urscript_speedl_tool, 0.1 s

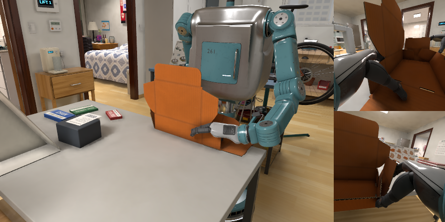R 22 339 1052, -5 72 -69, -85 -39 -34, 88, tips 14 -6 124, 22 97 125, 4 98 125. L 156 385 796, -37 63 69, 92 37 15, 96, tips 21 14 120, 21 -106 124, 4 -106 126. Base. Camera 415, 0 34 94, 100 -1 0

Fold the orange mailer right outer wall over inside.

speedl(in_tool([0.047, 0.091, 0.056, 0.31, -0.27, -0.01]), a=5) # right
rq_move(23) # right
set_thumb([0.000, 0.000, 0.000]) # right
set_index([0.000, 0.000, 0.000]) # right
set_middle([0.000, 0.000, 0.000]) # right
speedl(in_tool([0.006, -0.003, -0.006, 0.00, 0.02, 0.11]), a=5) # left
rq_move(0) # left
set_thumb([0.000, 0.000, 0.000]) # left
set_index([-0.001, 0.007, 0.010]) # left
set_middle([0.000, 0.000, 0.000]) # left
set_base([0.000, 0.000, 0.00])
